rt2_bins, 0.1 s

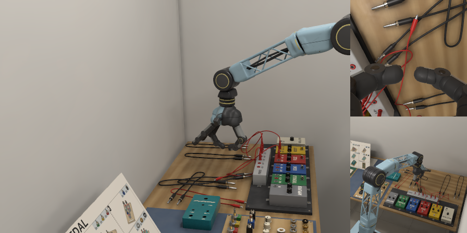R 754 -56 126, 4 -2 -100, 99 -16 4, 14, tips 0 -20 158, 30 125 157, 0 18 160, -30 124 157. Base. Camera 241 1500 722, 41 -87 -27, -91 -41 -5

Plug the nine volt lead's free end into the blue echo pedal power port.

0 133 136 115 127 127 111 240 128 126 128 128 128 128 128 130 128 128 128 129 128 128 128
